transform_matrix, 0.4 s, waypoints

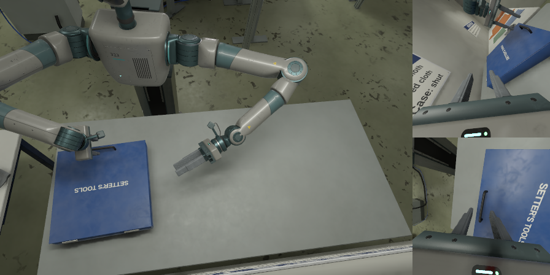R 444 -136 1039, -32 -8 -94, 92 23 -33, 50. L 545 237 1114, 54 -82 -19, -66 -27 -70, 49. Base. Camera 874 332 2045, -45 1 -89, -6 100 4
right matrix: -0.240 0.916 -0.321 0.444 0.971 0.225 -0.082 -0.136 -0.003 -0.331 -0.944 1.039; gripper: 0.050
left matrix: -0.525 -0.659 0.538 0.545 -0.504 -0.269 -0.821 0.237 0.686 -0.702 -0.191 1.114; gripper: 0.049
base: 0.000 0.000 0.000

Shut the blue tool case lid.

right matrix: -0.241 0.915 -0.323 0.462 0.971 0.226 -0.083 -0.130 -0.004 -0.333 -0.943 1.124
